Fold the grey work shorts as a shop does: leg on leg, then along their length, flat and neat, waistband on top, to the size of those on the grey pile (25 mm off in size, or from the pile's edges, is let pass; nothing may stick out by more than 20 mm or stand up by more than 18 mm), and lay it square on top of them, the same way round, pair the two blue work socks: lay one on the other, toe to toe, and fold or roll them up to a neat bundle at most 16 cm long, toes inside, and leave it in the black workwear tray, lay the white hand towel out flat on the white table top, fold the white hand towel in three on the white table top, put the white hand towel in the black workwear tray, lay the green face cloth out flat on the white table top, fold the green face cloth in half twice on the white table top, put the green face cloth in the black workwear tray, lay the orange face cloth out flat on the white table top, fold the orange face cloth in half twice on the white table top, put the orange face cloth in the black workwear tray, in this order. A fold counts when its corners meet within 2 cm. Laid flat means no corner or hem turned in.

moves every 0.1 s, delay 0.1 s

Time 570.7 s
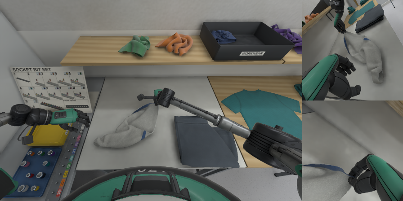C551 R505639359492600505499495600000t515544622i519558625m504556625r488551622l472553609e579585282 L411638322512599506410514458039t515480624i521426625m504426625r488426622l473423609e370544246 E500552

R498474497502499503500e509493502 L499488503501495498500
R498474496502500503500e508495501 L499489503501496499500
R498474496502500503500 L499489503501496499500
R499474497502500503500 L498488503501495498500
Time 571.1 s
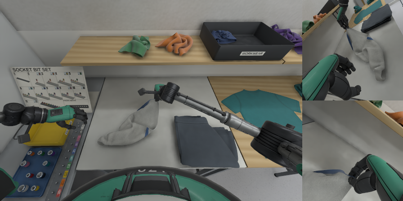C551 R505628358488599508498492600000t515544622i519558625m504556625r488551622l472553609e583582282 L410633323514599508414517452040t515481624i521426625m504426625r488426622l473423609e369540244 E500552

R498473497502500503500 L499488503501495498500
R498474496502499503500 L499489503501496498500
R498474496502499504500 L499489503501496498500
R498476497i501478490 L498489503501496499500
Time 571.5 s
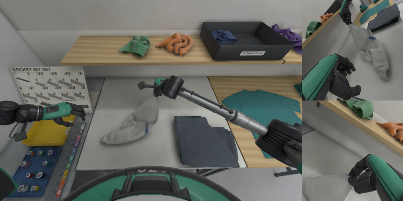C551 R504616356483598511498488599000t515544622i519558625m504556625r488551622l472553609e586581282 L410628324516598511418520446040t515481624i521426625m504426625r488426622l473423609e369535243 E500552

R499485498501500502500 L499493502500497499500
hold
hold
R500500500
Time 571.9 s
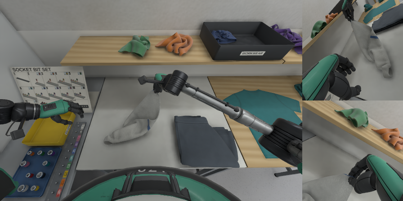C551 R503609355480597513498486599000t515544622i519558625m504556625r488551622l472553609e587580282 L409625325517598512421521443040t515481624i521426625m504426625r488426622l473423609e369533242 E500552

hold
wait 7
R497490498500497501500 L500497500
R494480496500494501500e503491506 L499494501501500499500i500499500m500499500r500499500
R493476495500493501500e503489507 L498492501
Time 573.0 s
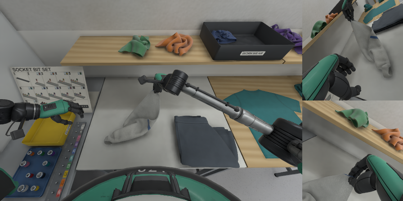C551 R502608355479597513497486599000t515544622i519558625m504556625r488551622l472553609e587579282 L409624325517598512421521443040t515481624i521426625m504426625r488426622l473423609e369533242 E500552

R492477495500493501500e502491507 L498493501501500499500t500501500l500499500
R492477495501492501500 L499493501501500498500
R493477495501492501500 L499493501501500498500r500499500
R493476496500493502500 L498492501501500499500
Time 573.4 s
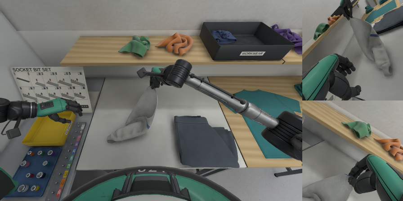C551 R499598353477597511486486598000t515544622i519558625m504556625r488551622l472553609e589575285 L409621326520597514421524443041t515481624i521425625m504425625r488425622l472423609e369531242 E500552

R492477496500493502500 L499493501501500499500
R492477495500493501500 L499493501501500499500
R493477495500493501500 L499493501501500499500t500501500i500499500m500499500l500499500
R493477495500492501500 L499493501501500498500
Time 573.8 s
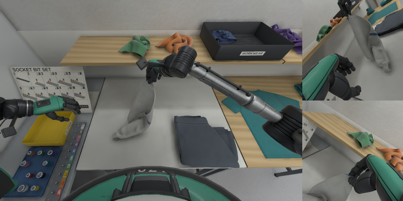C551 R496588351474596509476485596000t515544622i519558625m504556625r488551622l472553609e588572288 L408618326521597515422526443041t515481624i521425625m504425625r488424622l472422609e369530241 E500552

R492477495500492501500 L498493501501500498500
R492477496501493502500 L498493501501500499500
R493477495501493502500 L499492501501500499500r500499500
R493477495500493501500 L499492501501500499500
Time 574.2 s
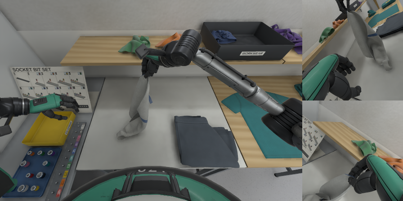C551 R492578349471596506465484592000t515544622i519558625m504556625r488551622l472553609e587569291 L407615327523596517422528444043t515482624i521424625m503424625r488424622l472422610e369528240 E500552

R493477495500492501500 L499493501501500498500t500501500i500499500m501499500l500499500
R494476496500491502500 L498493501502500498500
R496476497499491502500 L498493502502501498500m500499500r500499500
R496475497499490501500 L499493501501501498500t500501500
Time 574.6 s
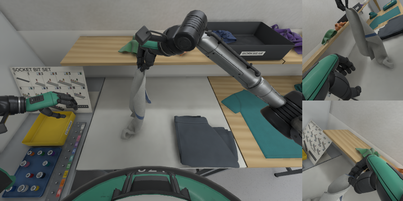C551 R489568346469595503455483587000t515544622i519558625m504556625r488551622l472553609e586566294 L407612328525595519423531444044t515483624i521423625m504424626r488423622l472421610e369527239 E500552

R496475497499489501500e497486509 L499494501501501497500i500499500m500499500l500499500
R496475496499490501500 L498493501502501497500
R496476496499490501500 L498493501502501498500t500501500r500499500
R496475497499490502500 L498493501501501498500
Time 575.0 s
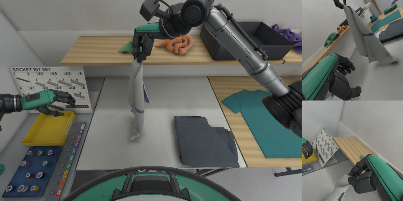C551 R487558344468595497442483580000t515544622i519558625m504556625r488551622l472553609e584560298 L406609328529593521423536447046t515483624i521423625m504423626r488422622l472420610e369529237 E500552

R496475497498490502500 L498493501501501498500m500499500
R496476496498490501500 L499493501502501497500
R497476497499490501500 L498493501t500501500i500499500r500499500l500499500
R496475497499489501500 L498492502502501498500
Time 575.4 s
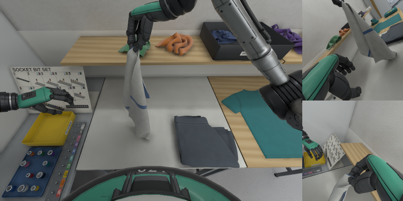C551 R485547343467594489431484570000t516544622i519558625m504556625r488551622l472553609e581556301 L406606329533592522424540449047t515484624i521422625m504422626r488422622l472420610e369530236 E500552

R496475497499490501500 L498493501502501497500t500501500m500499500
R496476496499490501500 L499493501
R496475496499490502500 L499493501501501498500t500501500i500499500r500499500l500499500
R496475497499490502500 L498493501501501497500
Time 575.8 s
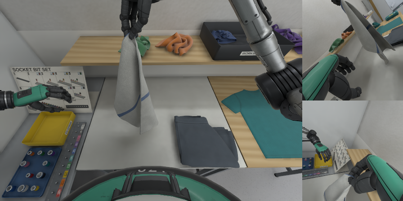C551 R483536341468593483421484559000t516544622i519558625m504555625r488551622l472553609e576550305 L405603329536590524425543450048t515485624i521422625m504421626r488421622l472419610e369532235 E500552

R496477497499490501500 L498493501502501497500
R498486498 L499496501
R499495499
hold
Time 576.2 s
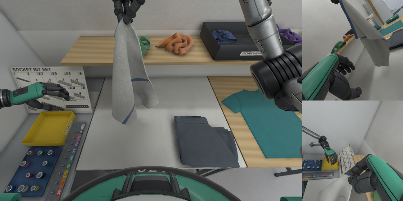C551 R482528339469592478414483548000t516544622i519558625m504555625r488551622l472553609e571545307 L405600330539588526426547452049t515485624i521421625m504421626r488420622l472418610e369534234 E500552

hold
hold
hold
E500499
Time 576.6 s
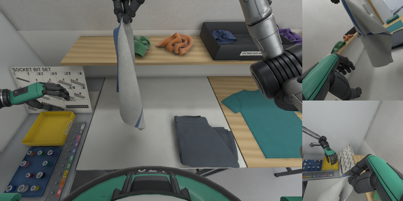C551 R482527339469592478414483548000t516544622i519558625m504555625r488551622l472553609e571545307 L405600330539588525426547452049t515485624i521421625m504421626r488420622l472418610e369534234 E500552

E500485
E500464
E500450
E500456
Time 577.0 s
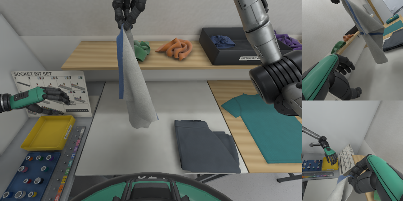C548 R482528339469592478414483548000t516544622i519558625m504555625r488551622l472553609e571546307 L405601329539588525426547452049t515485624i521421625m504421626r488420622l472418610e369535233 E500549

hold
R500500500500499500500
hold
hold
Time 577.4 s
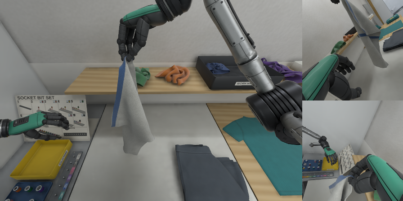C540 R482531337469592478414483548000t516544622i519558625m504555625r488551622l472553609e571548305 L404603327539588526426547452049t515485624i521421625m504421626r488420622l472418610e369537232 E500540

hold
hold
hold
hold
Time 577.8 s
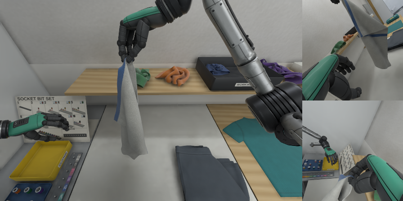C539 R482531337469592477414483548000t516544622i519558625m504555625r488551622l472553609e571549305 L404603327539588526426547452049t515485624i521421625m504421626r488420622l472418610e369537231 E500540

hold
hold
hold
hold
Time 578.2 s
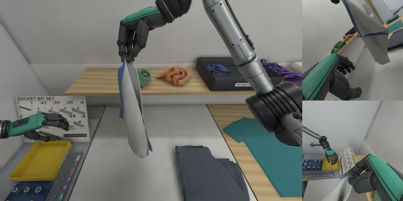C539 R482531337469592477414483548000t516544622i519558625m504555625r488551622l472553609e571549305 L404603327539588526426547452049t515485624i521421625m504421626r488420622l472418610e369537231 E500540

hold
hold
hold
hold
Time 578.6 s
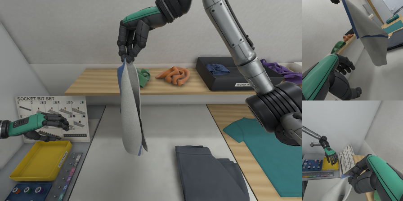C539 R482531337469592477414483548000t516544622i519558625m504555625r488551622l472553609e571549305 L404603327539588526426547452049t515485624i521421625m504421626r488420622l472418610e369537231 E500540

hold
hold
hold
hold
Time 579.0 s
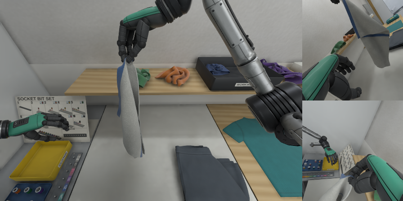C539 R482531337469592477414483548000t516544622i519558625m504555625r488551622l472553609e571549305 L404603327539588526426547452049t515485624i521421625m504421626r488420622l472418610e369537231 E500540

hold
hold
hold
hold
